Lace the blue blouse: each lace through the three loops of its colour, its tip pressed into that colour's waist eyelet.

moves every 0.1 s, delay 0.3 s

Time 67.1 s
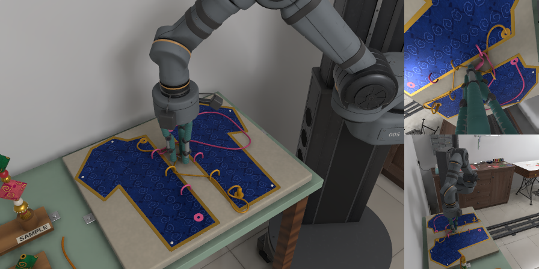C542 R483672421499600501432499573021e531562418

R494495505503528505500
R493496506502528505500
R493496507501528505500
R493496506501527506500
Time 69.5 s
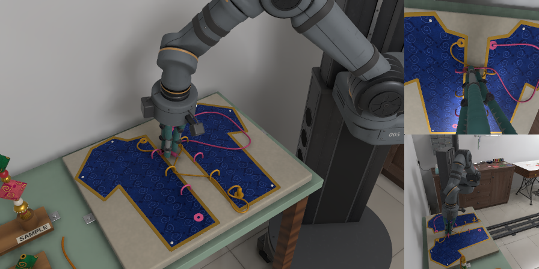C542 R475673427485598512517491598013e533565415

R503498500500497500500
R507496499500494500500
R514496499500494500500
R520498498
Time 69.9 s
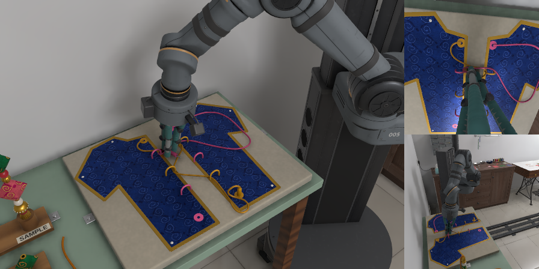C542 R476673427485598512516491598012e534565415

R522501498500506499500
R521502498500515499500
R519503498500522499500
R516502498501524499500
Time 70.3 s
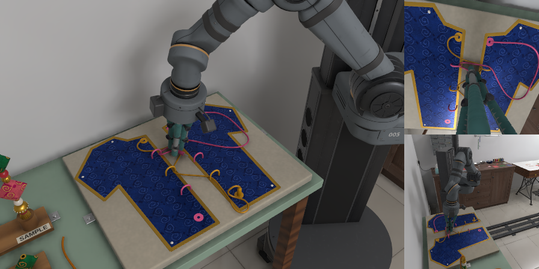C542 R482672426484598511511491599012e539561414

R512501498501520499500
R507501497500513500500
R504501498500506500500
R502500500500502500510
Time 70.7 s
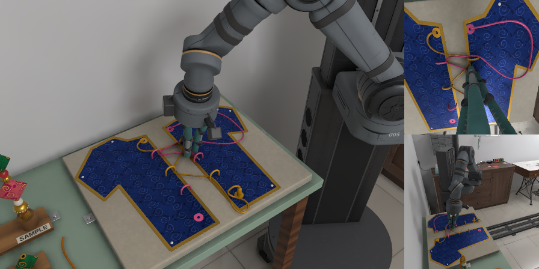C542 R490673426489598515541490591012e542561410

R500500500500500500506
hold
hold
R500499500
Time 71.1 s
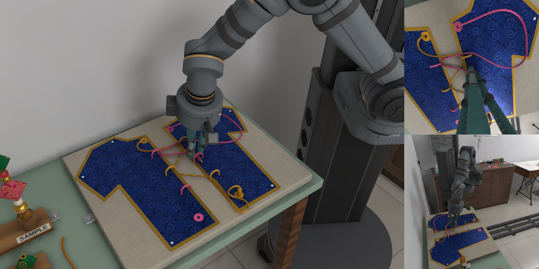C542 R491673425490598516549491587014e542561410

R500495501498501499500
R500491501497503499500
R499488500496510500500
R499487499496516500500
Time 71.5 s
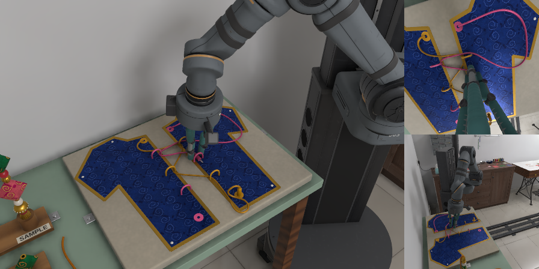C542 R491673425490598516548490587018e542561410

R500491500497517501500
R500495501498515501500
R500498500499510501500
hold
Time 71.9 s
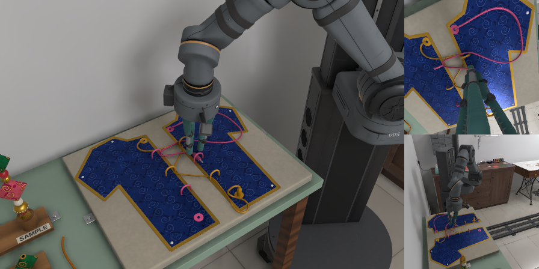C542 R491667425493599512562495578018e544559412

R500500500500501500500
hold
hold
R502500497499506500496
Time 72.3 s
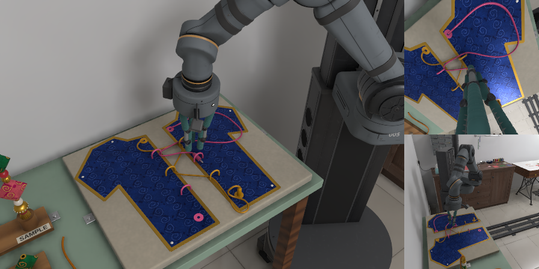C542 R491667425493599511572497570018e544559412

R504500494497513500500
R506500490496520500500
R507500488495524500500
R508500487494527499500
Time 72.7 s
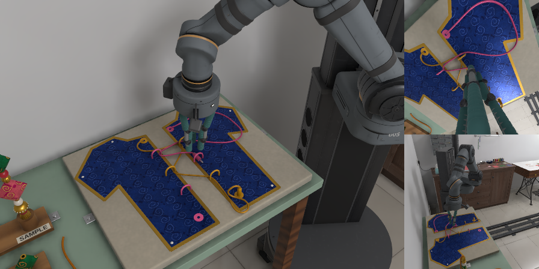C542 R492667424494599510578498563014e544559412

R508500488494527498500
R508504489495524498500
R506508491497519499500
R503513495498511499500
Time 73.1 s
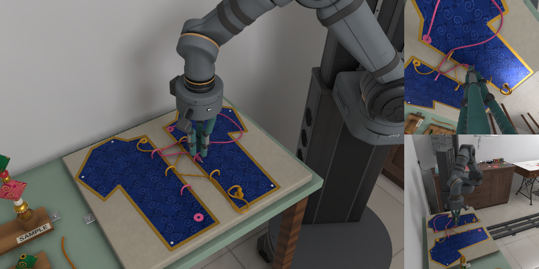C542 R495667419497600504594501533014e545559411

R500516500
R499513502
R500508501500499500486
hold
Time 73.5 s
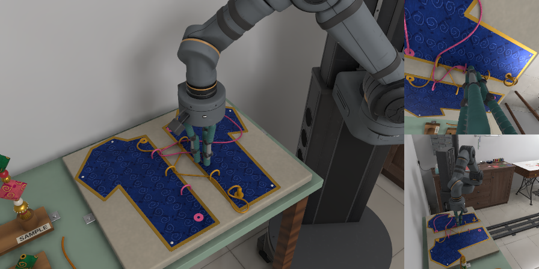C542 R497671416500600500599500510014e544561411

hold
hold
hold
hold
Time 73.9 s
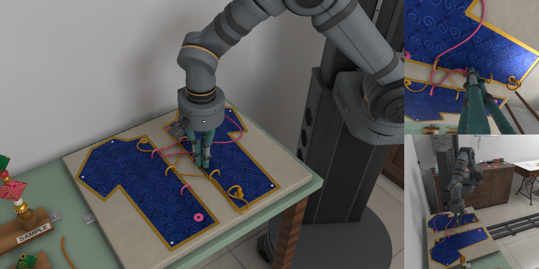C542 R497674417500600500599500511005e542563412

R500500499500501500500
R502499496500504500500
R503498491500509500500
R502496486500516500500
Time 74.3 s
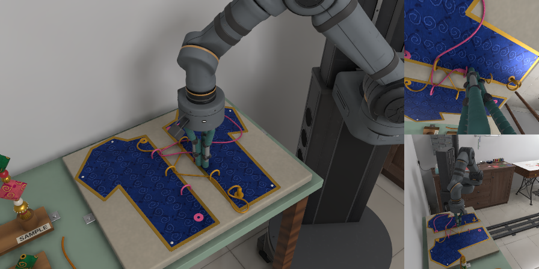C542 R497674417500600500599500510004e542563412

R499495483501521500500
R494496483500519500500
R489498484500513500500
R485500487500504500500
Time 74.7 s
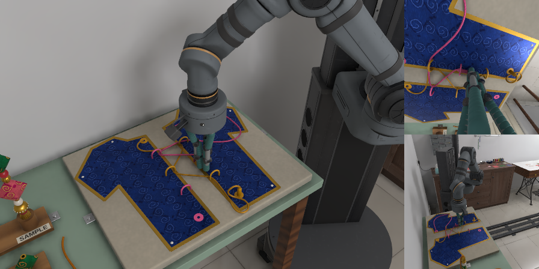C542 R497672412500600500600500493004e544562409

R484501489500496500500
R490503495499493501500
R497504501499494501510
R500502503500497500508
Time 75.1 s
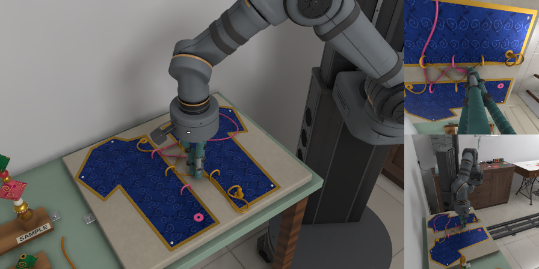C542 R493672406500600501598500479003e542564406

R500500501500499500500
hold
R501500500500499500508
R500497500501494500500
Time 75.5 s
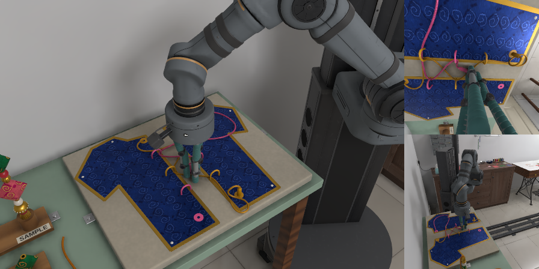C542 R491673406500600500599500485014e539566406

R500494500502488501500
R500491500504480501500
R500490502505475501500
R497492504505473500500
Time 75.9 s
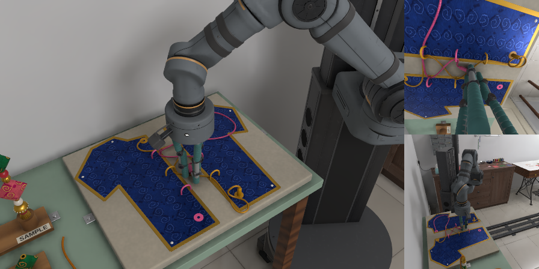C542 R491672406499600501600501495022e540565405

R496495507505472500500
R496496508505473499500
R496496508506473499500
R496496508506473499500
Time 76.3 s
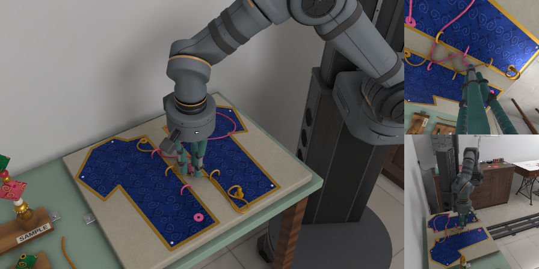C542 R490668407496600508594501534022e542563403

R496496507506474498500
R497496505505479498500
R498498504504486499500
R499499503502492499500
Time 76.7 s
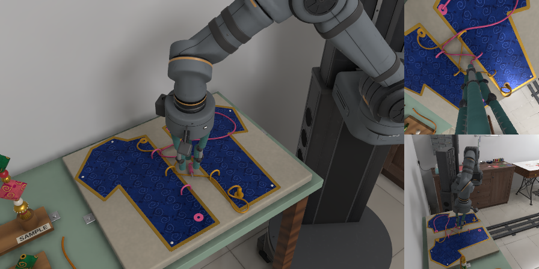C542 R488666410494599515573494568022e542562403

hold
R500500500500499500500
R500500500
R500500500
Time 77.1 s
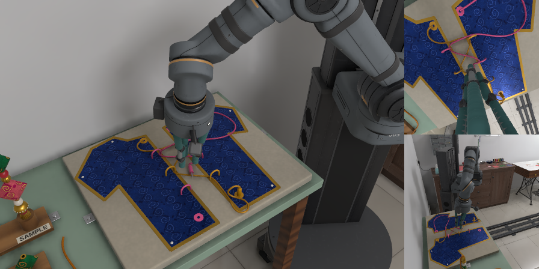C542 R488666412493598518562491578022e542561403

hold
R500500500500501500500
R501500502500505500500
R502502505500509500500
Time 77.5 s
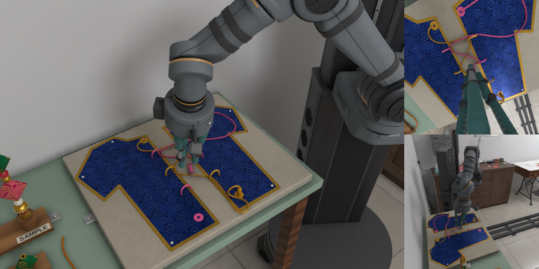C542 R488666412492598518562491578022e542561403

R502506507500511499500
R502511506500511499500
R501514503
R501515501
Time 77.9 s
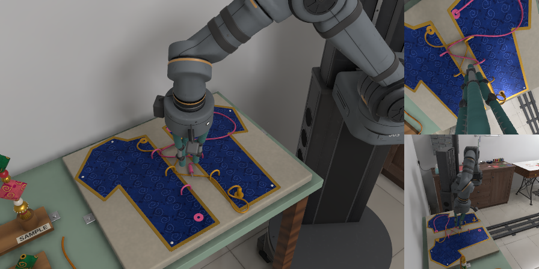C542 R488666413494598518569491572022e542562403

R501511500
R500506500500500501486
R500502500
hold
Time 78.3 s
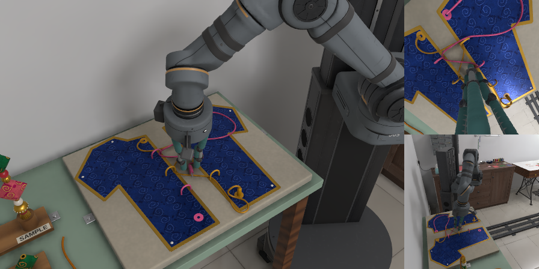C542 R489673414496598519574490567022e538565403

hold
hold
hold
R499500499500500500495
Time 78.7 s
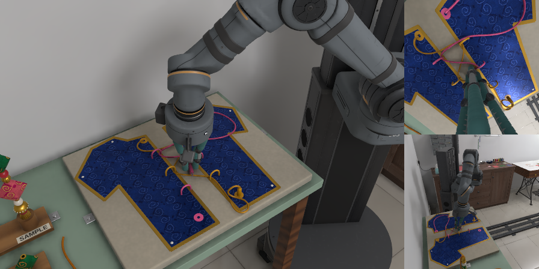C542 R489673414496598519574491567012e539565403

R498498497500501500500
R497496493500502500500
R495496487
R493499481500498500500
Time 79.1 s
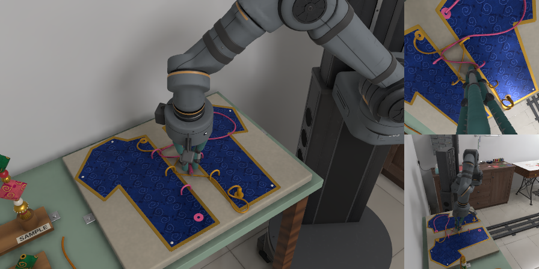C542 R488673414496598519574491566012e538565403

R492501479500490500500
R493502480500483500500
R494502482499478500500
R496502484499476500500
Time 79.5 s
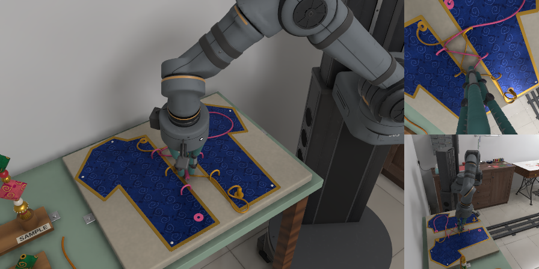C542 R486672407495598519571490570012e537567399

R498502488499480500500
R500501492500487500500
R500500496500494500500
R500500498500498500510
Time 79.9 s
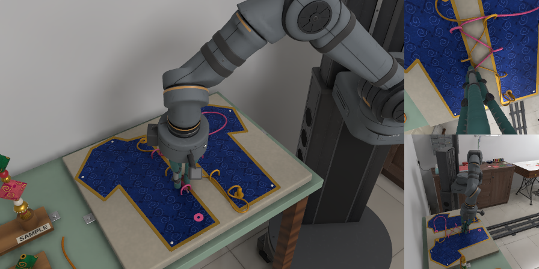C542 R484673400490598516548490587012e538566397

R500500500500500500506
hold
hold
R500499500
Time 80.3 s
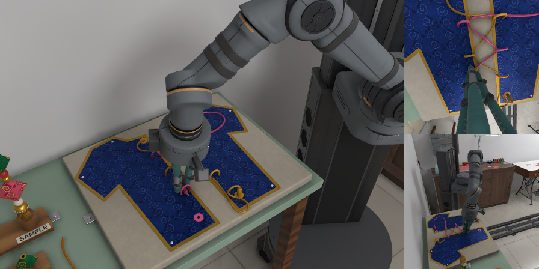C542 R484673399489598515540490591018e539566396

R500495500498501499500
R500491500497503498500
R499488501496511499500
R499488501496519501500
R500491500497520501500
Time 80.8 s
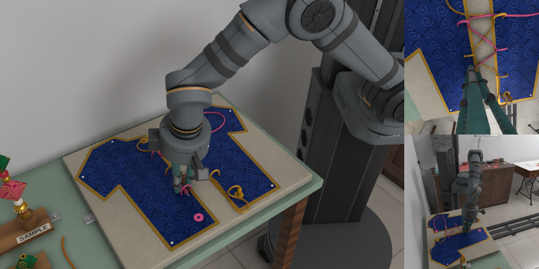C542 R484672399490599514541491591018e539565397

R500495500498516501500
R500498500499510501500
R500499500
R500499500500501500500
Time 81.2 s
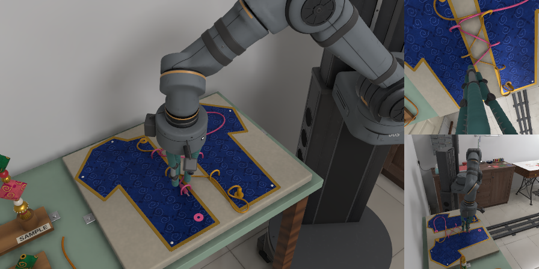C542 R484667399492599511562496578018e539564399

hold
hold
hold
R502500497499507500496
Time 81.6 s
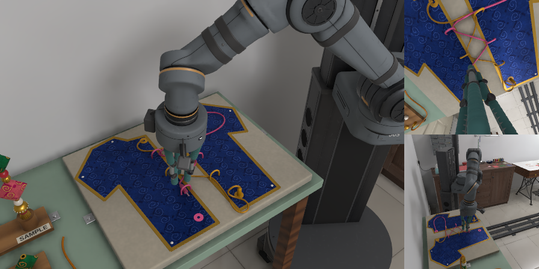C542 R484667399492599511567497574018e540564399

R503500494497515500500
R505500491496522500500
R507500490495528500500
R508501488494531500500
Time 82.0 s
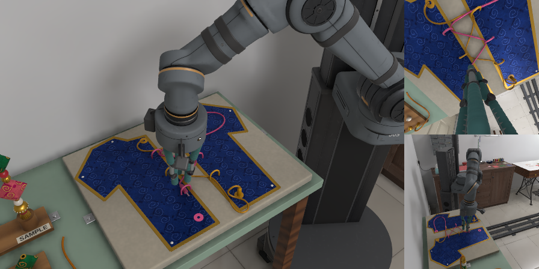C542 R485667398493599510575499567014e540564399

R508501487494531499500
R507502489496529498500
R505506491497525498500
R503513495498516499500
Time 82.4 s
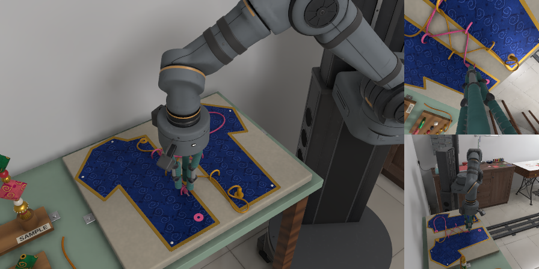C542 R487667393496600504594502533014e541564398

R501517499499507499500
R500514501
R499508501499500500486
R500504501
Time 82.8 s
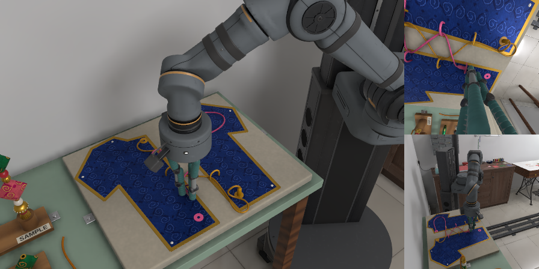C542 R489672390500600501600500503014e539568397

hold
R500500500
hold
hold
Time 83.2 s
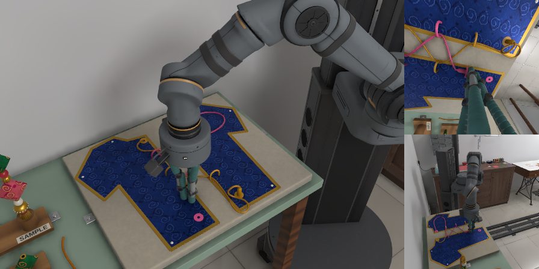C542 R489674391500600500600500502005e538569398

R501499499
R504498496
R507498492500501500500
R510497489501507500500
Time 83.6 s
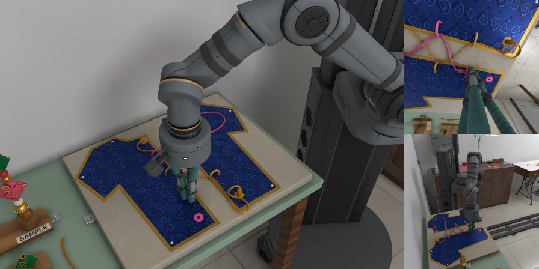C542 R489674391500600500600500503004e538569398

R511497487501515500500
R510498488500523500500
R509499489500528500500
R508499490500530500500
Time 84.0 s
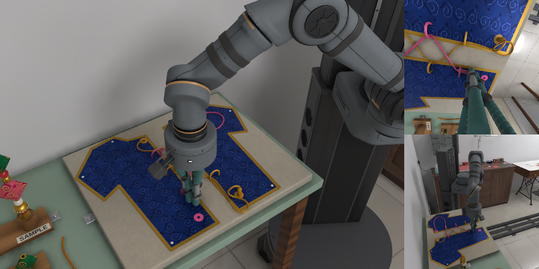C542 R492673387500600500600500495003e541568396

R508500490500530500500
R509501490500529500500
R509502490500527500500
R507503491500520499500
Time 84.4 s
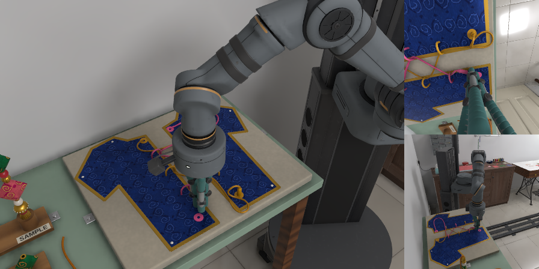C542 R496672382499600500589501455003e545567393

R504504493500512500510
R501503496500505500508
hold
hold
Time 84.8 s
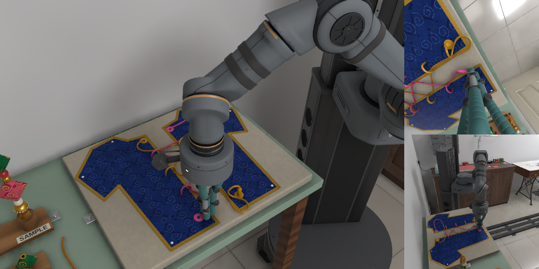C542 R500674378499600500568500426006e548568389

R499499500499500500508
R500495501495500502500
R501491502489500504500
R506488504482500506500
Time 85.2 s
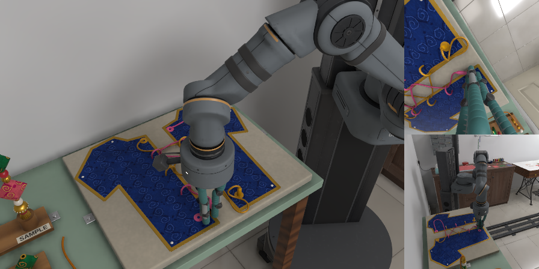C542 R500674377500600500567500426014e548568389

R509488507476500507500
R511491510473500508500
R512494512473500509500
R513495512473500509500
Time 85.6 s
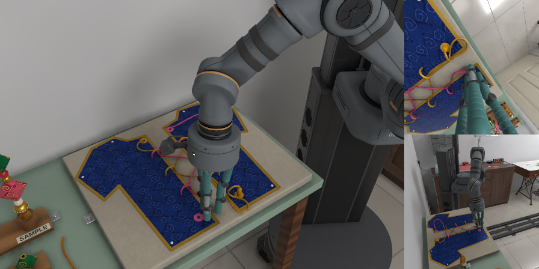C542 R502669379492597475567487427022e554562400

R512495511474500509500
R508496509479500507500
R505497506486500505500
R503499502492499503500
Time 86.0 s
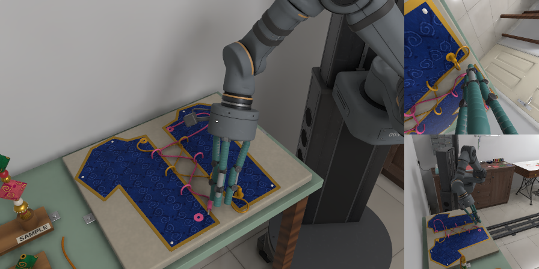C542 R507667384481581444570471434022e557563413

R502500500
R501500501499500500500
hold
hold
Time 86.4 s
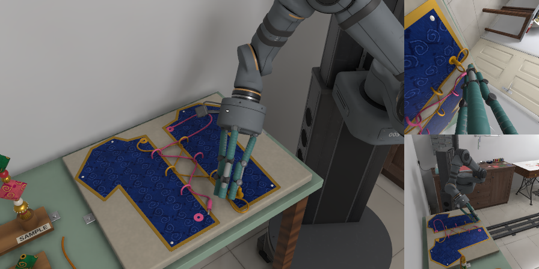C542 R509666386477567429572463441022e556568424

hold
R495503499500496500500
R490505500500492500500
R484508501500489500500
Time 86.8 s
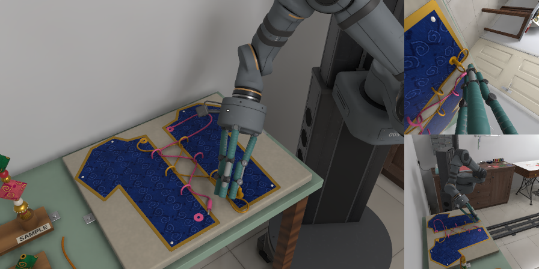C542 R509666386476567429572463441022e556568425

R482510502500488500500
R486510501500490500500
R492508500500495500500
R498506500
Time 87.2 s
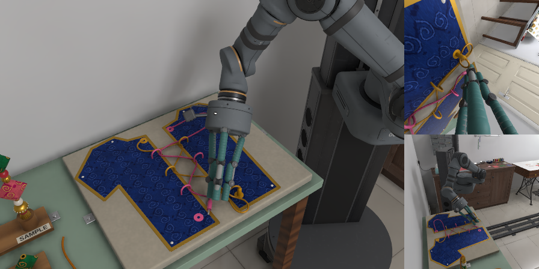C542 R503669387488567427580463453022e546574426

R500504500500500500485
hold
hold
hold
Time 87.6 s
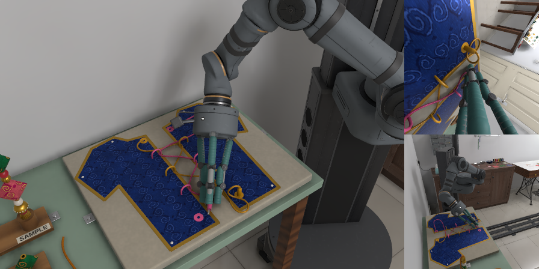C542 R501672387491567426582463457022e542578427

hold
hold
hold
hold
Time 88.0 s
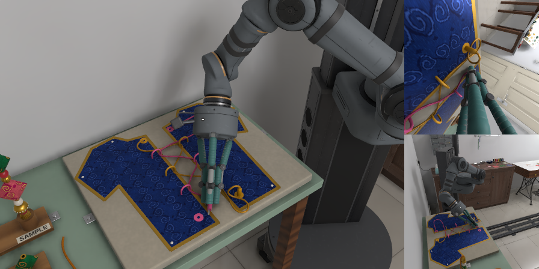C542 R501672387491567426582463457012e542578427

R500500500500500501500
R500497499501498503500
R499493496502496505500
R498488490503492510500
R497485484503488516500
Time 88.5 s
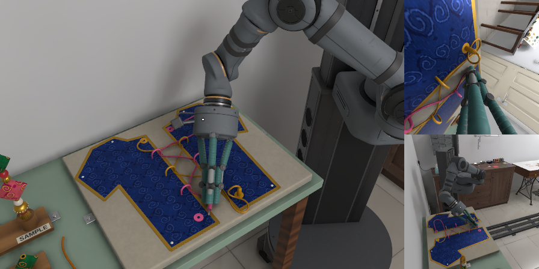C542 R501672387491567426583464457012e543577427

R495482475505485521500e519492478
R493481467506482523500e519492473
R493480461507481525500e519489471
R492481460507480526500
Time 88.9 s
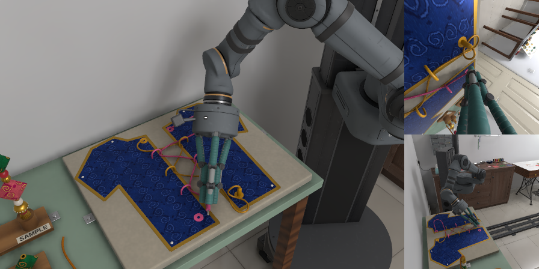C542 R500667382489568428593482468012e548574420

R492481460508480525500
R492481460508480525500
R491481460508480525500
R492481460509479525500
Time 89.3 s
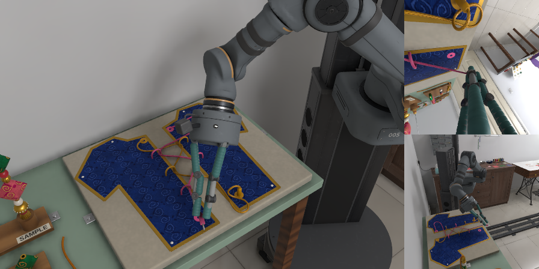C542 R497658365484571431598520498012e555569407

R492481460509479524500
R492481462509480524500
R494486473510480524500
R497493488511479524500
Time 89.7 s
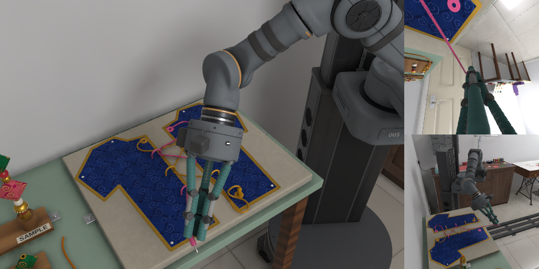C542 R494651349479572434583549527012e560568399

R500503511511478523500
R503513532511479522500
R506518545511479522500
R507520549513478522500
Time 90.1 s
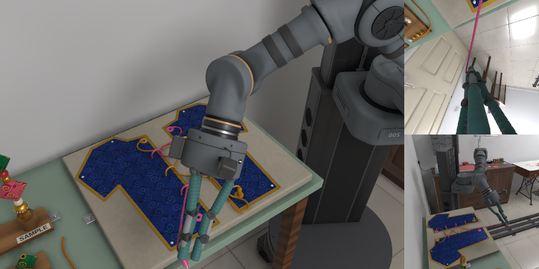C542 R492645338472574438542567561012e566567393

R508522550514478521500
R507522549514478521500
R506520545513480519500
R505520539512483516500e502506519
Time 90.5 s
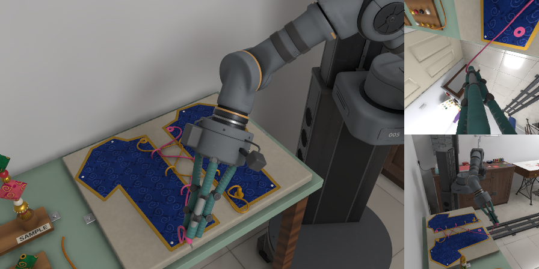C542 R493652354467574441503563577012e569569401

R504519529510487512500e499503513
R503516520507491509500e496501509
R502511512504495505500e496501505
R501506506502497502500e496500502
